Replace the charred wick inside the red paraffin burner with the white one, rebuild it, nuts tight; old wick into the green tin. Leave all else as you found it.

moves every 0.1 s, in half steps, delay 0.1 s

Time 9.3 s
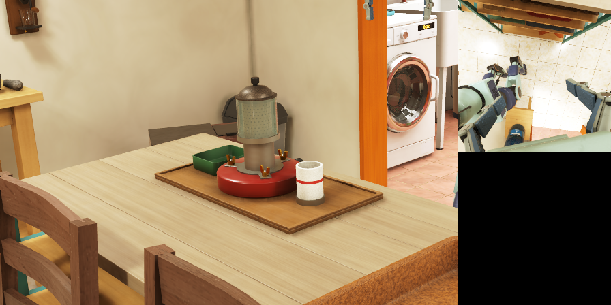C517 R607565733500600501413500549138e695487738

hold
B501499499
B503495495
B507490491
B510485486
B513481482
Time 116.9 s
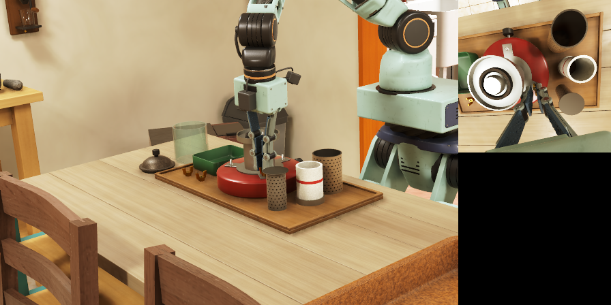C517 R510619617499599511572509431011e541513684

R503478495500508500500
R502482496498548504500
R500492497498592510500
R500498497499612511500
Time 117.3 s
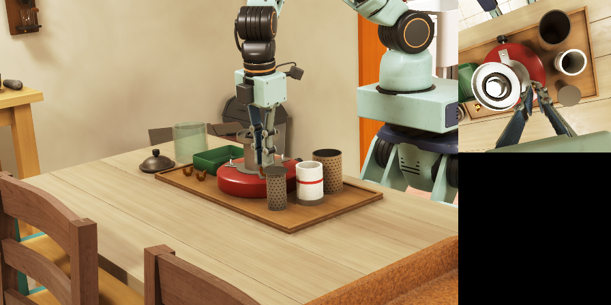C517 R510615616499599510552509415011e542511683

R502500496499616511500e521486485
R499500498499616511500
R498500501499614511500
R500500500499616511500
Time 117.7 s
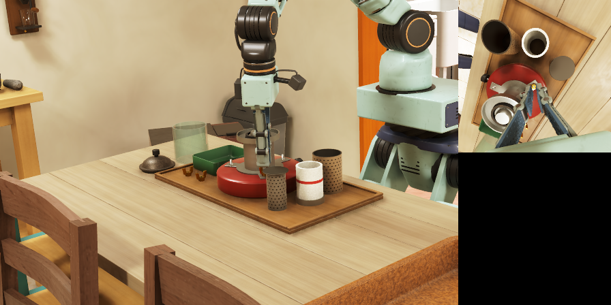C517 R510615616499599510468509406011e547508680

R500500500499616511500
R500500500499616511500
R502500499499616511500
R502500499499614511500
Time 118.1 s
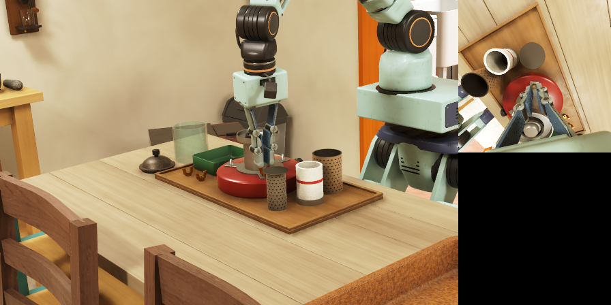C517 R510615616499600510406502465011e553505675

R500500500499614511500
R500500500499616511500
R500500500499614511500
R500500500499614511500
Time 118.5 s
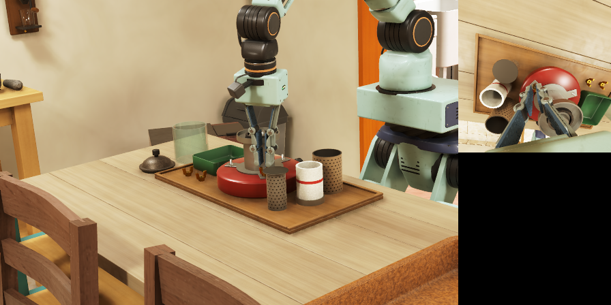C517 R511615616499599510413494549011e558503670

R500500500499616511500
R500502500499616511500
R500500500499616511500
R500500500499616511500
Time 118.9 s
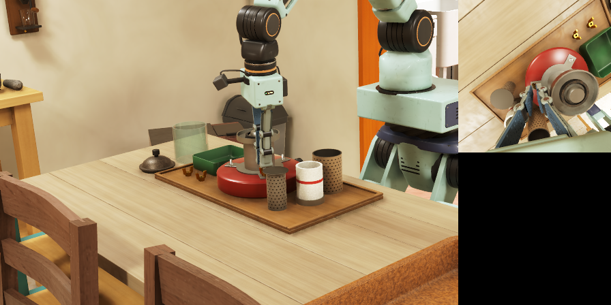C517 R510615616498599510482489598011e564503665

R500500500499616511500
R500502500499616511500e517504483
R500500500499616511500
R498500501499616511500
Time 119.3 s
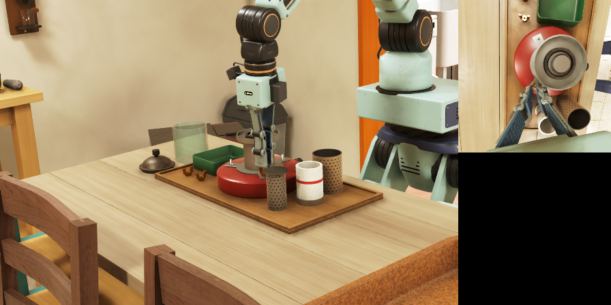C517 R510615616499599511564493576011e568503661

R500500500499616511500
R500502500499616511500
R500500500499616511500
R500500503499616511500
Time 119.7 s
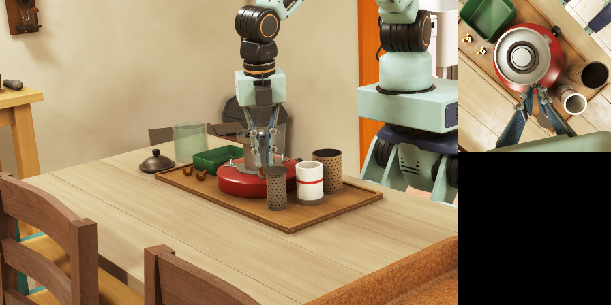C517 R510615616499599511600501499011e573505656

R500500506499610511500
R500502506501590510500
R501502504501566507500e523514475
R501508502503536503500
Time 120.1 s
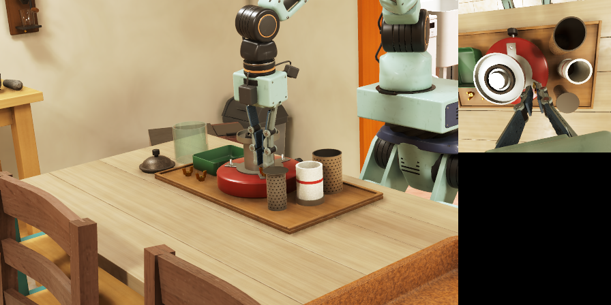C517 R510615617499599511572508432011e578506652

R500516500e509516479
R498518501500496500500e507512484
R500514500500492500489e507508489
R500508500500494500500e502504496
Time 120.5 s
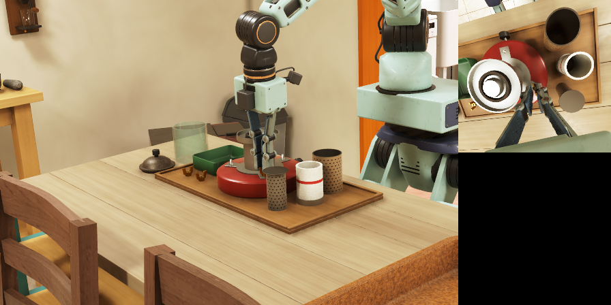C517 R510618617499599511567509426011e580509647

Re502502499
hold
R498500501500500500500
hold
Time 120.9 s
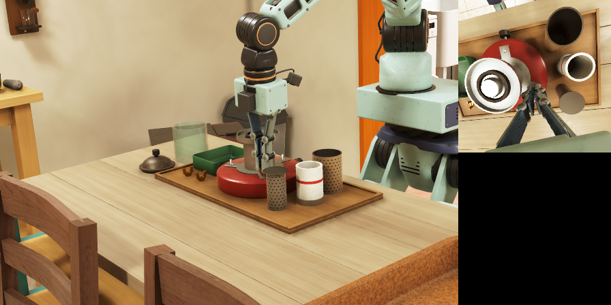C517 R510619617499599511568509427003e581510647

hold
hold
R498500501502472499500
R498500501499440496500
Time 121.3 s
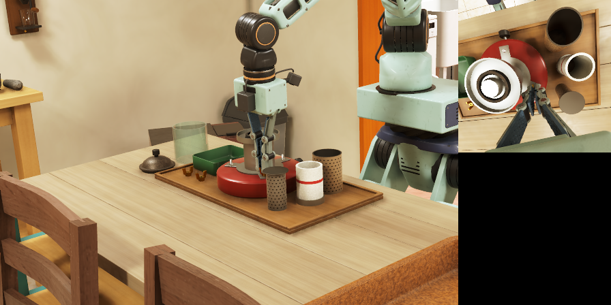C517 R510619617500599511570508429003e580510647

R498500501499414493500
R498500501498398491500
R498500501498392491500
R498500501498388491500
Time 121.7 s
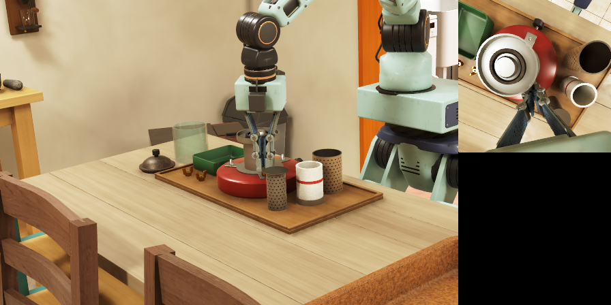C517 R511619617499600508599502488003e577507651

R498500501498388491500
R497498503501388492500
R497498503501390492500
R497498503499390490500
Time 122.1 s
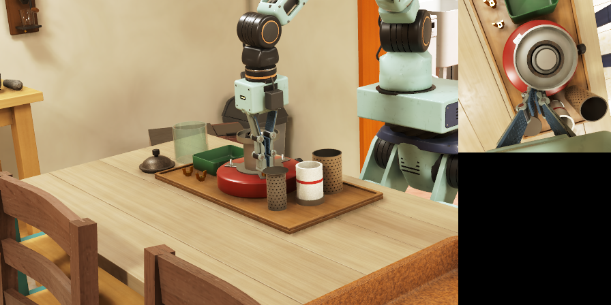C517 R511619617498600508575496566003e572504657

R497498503499390490500
R497498503501390492500
R497498500502390493500
R497498500502390493500
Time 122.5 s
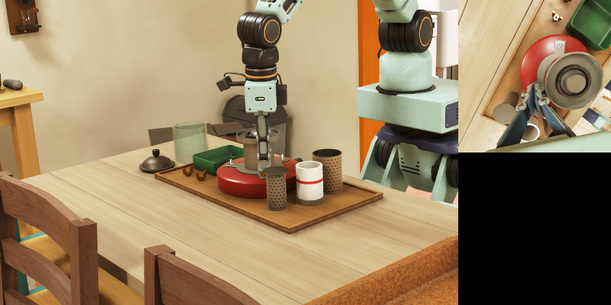C517 R511619617498600507501493600003e568503662

R497498500501390492500
R497498500502390490500
R497498500502390493500
R497498500502390493500
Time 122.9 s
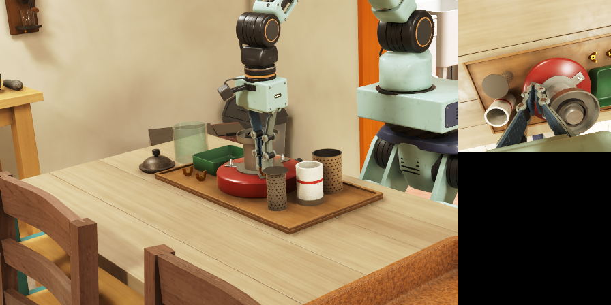C517 R511619617499600506427495568003e563502667

R497498500502388493500
R497498500502390493500
R497498500500390494500
R497498500500388494500
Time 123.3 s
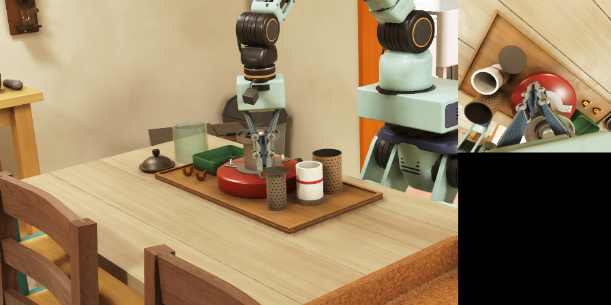C517 R510619617499600506400500491003e558503672

R500498500502388493500
R500498500501390492500
R498498501501390492500
R498496501501388492500
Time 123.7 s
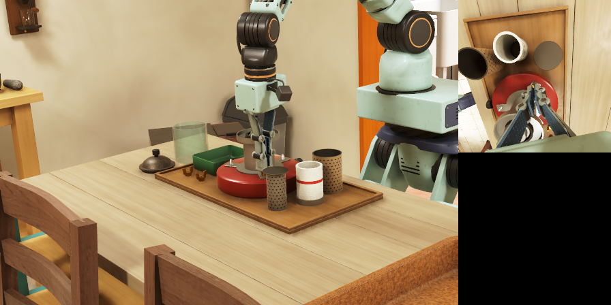C517 R510619617499600507440505420003e553505676

R500496500502390490500
R500496500505390490500
R500496500505390490500
R500498500505394490500
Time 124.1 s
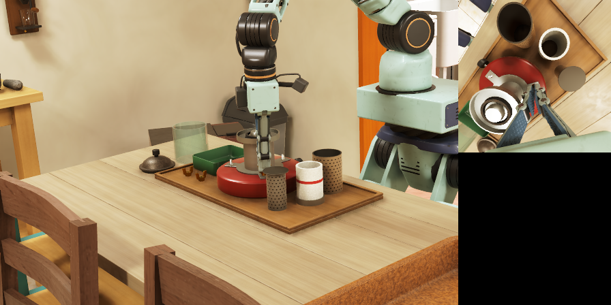C517 R510619617499600508520508402003e548507680

R498498501505414490500
R498498501505438493510
R498498501503466497505
hold
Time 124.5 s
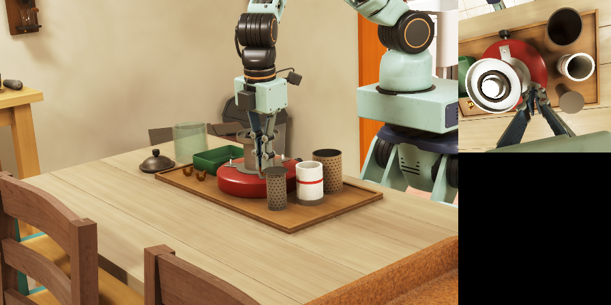C517 R510619617499599510570508429003e543511682

hold
R498498501503500500500
hold
R502500499
